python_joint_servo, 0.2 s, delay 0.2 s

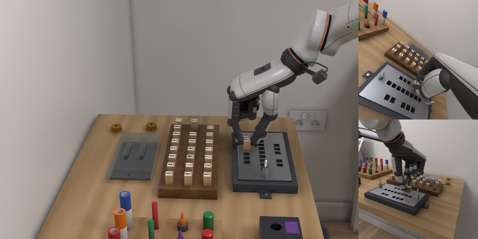R joints 71 -3 125 38 45 -95, 335 -411 57, 6 -5 -100, 92 -38 7, 1, tips 21 51 177, 22 83 178, 9 64 89, -15 60 79, -32 60 72. Torso joints 365. Base. Camera 781 586 642, -25 -86 -44, -96 28 -2
arm.servo_j([1.236, -0.055, 2.179, 0.670, 0.790, -1.665])
arm.gripper.move(0.001)
arm.move_thumb(0.021, 0.051, 0.177)
arm.move_index(0.022, 0.083, 0.178)
arm.move_middle(0.009, 0.064, 0.089)
arm.move_ring(-0.015, 0.060, 0.079)
arm.move_little(-0.032, 0.060, 0.072)
torso.move(0.365)
base.move(0.000, 0.000, 0.000)

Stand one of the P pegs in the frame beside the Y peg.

arm.servo_j([1.236, -0.048, 2.184, 0.683, 0.781, -1.677])
arm.gripper.move(0.000)
arm.move_thumb(0.022, 0.064, 0.173)
arm.move_index(0.024, 0.070, 0.174)
arm.move_ring(-0.015, 0.061, 0.079)
arm.move_little(-0.031, 0.060, 0.072)
